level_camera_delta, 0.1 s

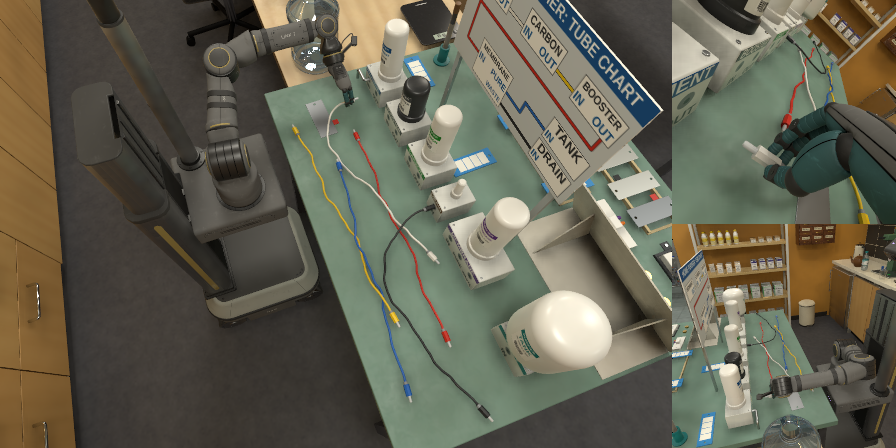R 36 998 878, 14 99 -8, 25 -11 -96, 8, tips 13 30 104, 20 50 105, 5 50 105. Base. Camera 1043, 0 91 41, 100 0 0

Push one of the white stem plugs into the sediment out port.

R518499506500500500492t503521491i498489496m499489495 B500500500
